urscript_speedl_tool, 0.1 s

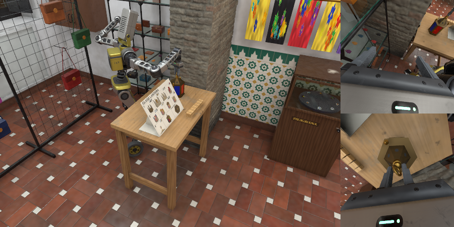R 55 1002 1978, 0 100 0, -66 0 75, 25. L -387 817 2546, 76 63 -15, -26 9 -96, 110. Base. Camera 1223, 0 59 81, 100 1 0

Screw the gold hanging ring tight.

speedl(in_tool([0.000, 0.000, 0.000, 0.00, 0.00, 0.00]), a=5) # right
rq_move(203) # right
speedl(in_tool([0.000, 0.000, 0.000, 0.00, 0.00, 0.00]), a=5) # left
rq_move(0) # left
set_base([0.000, 0.000, 0.00])
